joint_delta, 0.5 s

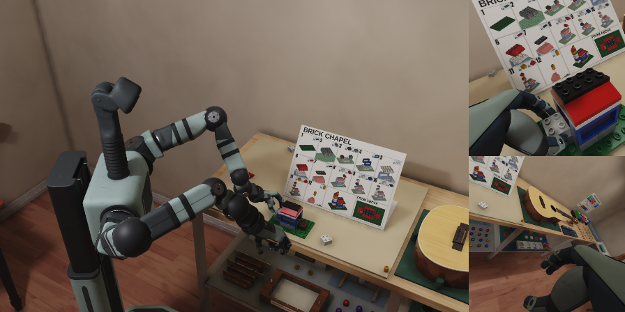R joints 157 45 45 102 62 -17 -40, 513 -271 333, -1 0 -100, 100 8 -1, 45, tips 12 10 104, 19 68 105, 5 68 105, -8 34 55. L joints 113 18 37 104 55 35 63, 581 202 52, 45 -26 -85, -52 -85 -1, 30, tips 14 -16 104, 21 -59 105, 6 -59 105, -9 -36 47. Torso joints 698. Base. Camera 426 -1229 1335, -1 81 -58, 100 -1 -2

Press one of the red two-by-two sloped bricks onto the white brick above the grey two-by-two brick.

R500500500501500500501501t500500500i500501500m500501500r500500499 L578603458589413519353517t499507500i500491500m500490500r501502506 B500500500
